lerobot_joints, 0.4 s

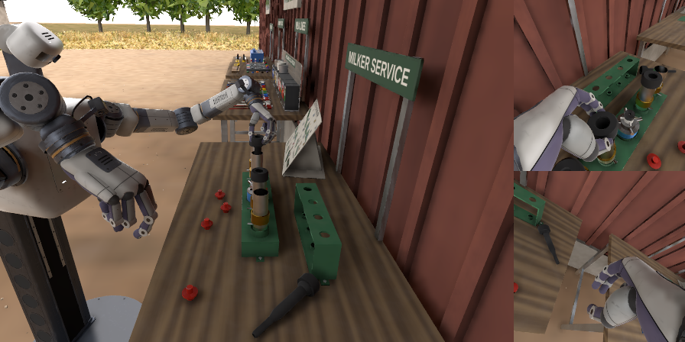R joints 127 68 -97 113 -93 84 -135, 504 -305 335, -1 -1 -100, 100 0 -1, 24, tips 15 27 124, 24 66 125, 6 67 125, -10 40 66, -21 39 59. L joints 54 62 -22 83 98 -85 7, 565 386 248, -13 -50 -86, -97 26 0, 33, tips 15 -22 124, 23 -70 125, 7 -70 125, -10 -43 56, -22 -42 51. Torso joints 590. Base. Camera 797 -680 641, -20 88 -43, 97 22 1
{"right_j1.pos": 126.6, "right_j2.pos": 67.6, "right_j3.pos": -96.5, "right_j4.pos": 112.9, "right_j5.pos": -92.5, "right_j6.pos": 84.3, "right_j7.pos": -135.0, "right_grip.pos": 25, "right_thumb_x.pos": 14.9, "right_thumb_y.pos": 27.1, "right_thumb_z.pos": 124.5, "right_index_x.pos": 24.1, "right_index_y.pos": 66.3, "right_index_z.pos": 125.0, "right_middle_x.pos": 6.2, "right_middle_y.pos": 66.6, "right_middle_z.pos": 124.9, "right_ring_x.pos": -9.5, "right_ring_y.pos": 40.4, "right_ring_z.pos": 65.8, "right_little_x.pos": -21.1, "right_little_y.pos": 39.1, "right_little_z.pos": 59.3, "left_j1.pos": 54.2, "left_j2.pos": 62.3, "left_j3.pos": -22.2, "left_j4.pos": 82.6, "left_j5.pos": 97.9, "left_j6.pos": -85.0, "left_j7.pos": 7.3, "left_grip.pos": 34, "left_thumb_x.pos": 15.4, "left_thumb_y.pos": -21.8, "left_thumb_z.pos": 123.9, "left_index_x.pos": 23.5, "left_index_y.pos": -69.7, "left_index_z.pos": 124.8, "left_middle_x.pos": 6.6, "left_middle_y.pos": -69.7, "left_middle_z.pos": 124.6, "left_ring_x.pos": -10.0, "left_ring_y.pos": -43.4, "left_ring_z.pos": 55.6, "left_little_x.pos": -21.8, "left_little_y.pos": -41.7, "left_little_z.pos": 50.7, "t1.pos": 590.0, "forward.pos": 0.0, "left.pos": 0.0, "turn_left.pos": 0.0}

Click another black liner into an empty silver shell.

{"right_j1.pos": 126.6, "right_j2.pos": 67.6, "right_j3.pos": -96.5, "right_j4.pos": 112.9, "right_j5.pos": -92.5, "right_j6.pos": 84.3, "right_j7.pos": -135.0, "right_grip.pos": 25, "right_thumb_x.pos": 14.4, "right_thumb_y.pos": 26.7, "right_thumb_z.pos": 124.5, "right_index_x.pos": 24.1, "right_index_y.pos": 67.3, "right_index_z.pos": 125.8, "right_middle_x.pos": 6.2, "right_middle_y.pos": 66.7, "right_middle_z.pos": 124.8, "right_ring_x.pos": -9.6, "right_ring_y.pos": 40.4, "right_ring_z.pos": 65.9, "right_little_x.pos": -20.9, "right_little_y.pos": 39.1, "right_little_z.pos": 59.4, "left_j1.pos": 49.1, "left_j2.pos": 63.1, "left_j3.pos": -21.3, "left_j4.pos": 83.6, "left_j5.pos": 98.3, "left_j6.pos": -81.6, "left_j7.pos": 5.4, "left_grip.pos": 23, "left_thumb_x.pos": 18.4, "left_thumb_y.pos": -50.6, "left_thumb_z.pos": 114.7, "left_index_x.pos": 21.6, "left_index_y.pos": -55.6, "left_index_z.pos": 121.6, "left_middle_x.pos": 5.4, "left_middle_y.pos": -56.9, "left_middle_z.pos": 119.3, "left_ring_x.pos": -10.3, "left_ring_y.pos": -42.8, "left_ring_z.pos": 55.7, "left_little_x.pos": -21.4, "left_little_y.pos": -41.7, "left_little_z.pos": 50.7, "t1.pos": 590.0, "forward.pos": 0.0, "left.pos": 0.0, "turn_left.pos": 0.0}
